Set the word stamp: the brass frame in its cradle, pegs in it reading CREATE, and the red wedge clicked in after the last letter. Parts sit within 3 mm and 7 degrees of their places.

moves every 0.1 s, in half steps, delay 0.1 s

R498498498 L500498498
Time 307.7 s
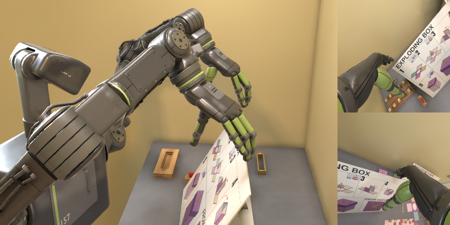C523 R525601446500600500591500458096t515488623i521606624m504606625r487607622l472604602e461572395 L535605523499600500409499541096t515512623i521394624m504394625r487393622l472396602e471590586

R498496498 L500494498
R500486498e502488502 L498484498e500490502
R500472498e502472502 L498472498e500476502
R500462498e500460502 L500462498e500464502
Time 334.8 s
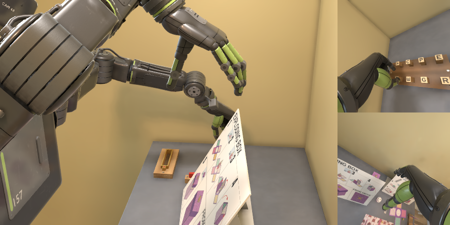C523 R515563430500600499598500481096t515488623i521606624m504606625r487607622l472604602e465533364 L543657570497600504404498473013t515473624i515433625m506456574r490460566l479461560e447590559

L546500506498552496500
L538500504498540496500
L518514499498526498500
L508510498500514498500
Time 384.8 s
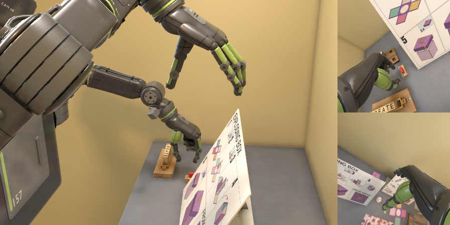C523 R515563430500600499598500481096t515488623i521606624m504606625r487607622l472604602e465533364 L512660541497600496401498514020t515478624i515428626m506457574r490460565l478461559e418589561

L504520492
L498508498
hold
hold
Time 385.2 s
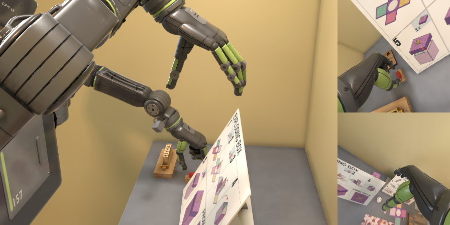C523 R515563430500600499598500481096t515488623i521606624m504606625r487607622l472604602e465533364 L515664538499600501401499515020t515478624i515428626m506457574r490460566l478461559e423589561

L500498498
hold
hold
hold
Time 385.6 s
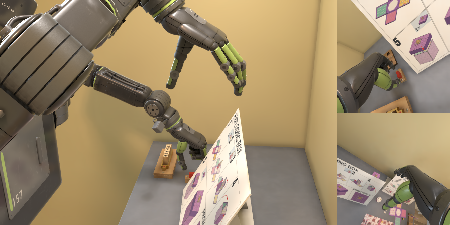C523 R515563430500600499598500481096t515488623i521606624m504606625r487607622l472604602e465533364 L515664538499600501401499515020t515478624i515428626m506457574r490460566l478461559e423589561

hold
hold
L496496498
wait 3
L498504498
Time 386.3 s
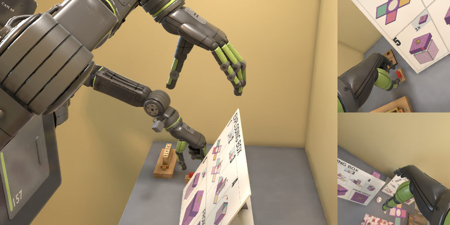C523 R515563430500600499598500481096t515488623i521606624m504606625r487607622l472604602e465533364 L514664538499600501401499515020t515478624i515428626m506457574r490460566l478461559e422589561

L498508498
L500512498502498502500
L498516498t500496501i500506500
L498514498
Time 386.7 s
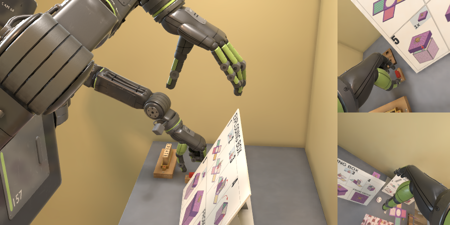C523 R515563430500600499598500481096t515488623i521606624m504606625r487607622l472604602e465533364 L514667538498600502401498514019t515477624i515428626m506457574r490460566l478461559e423589561

L498510498t500495500i500506500
Lt500494500i500501500
Lt500494500
Lt500495500
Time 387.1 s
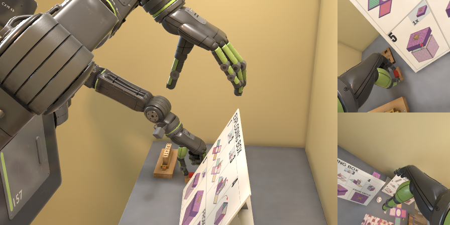C523 R515563430500600499598500481096t515488623i521606624m504606625r487607622l472604602e465533364 L514669538498600502401498514011t515471625i515433626m507457574r490460566l478461559e425589561

Lt500498499i500505499
Lt501494498i501510498m500500499r500500499l501500499
Lt501490497i502514497m500500497r500500497l501500497
Lt501489496i502514496
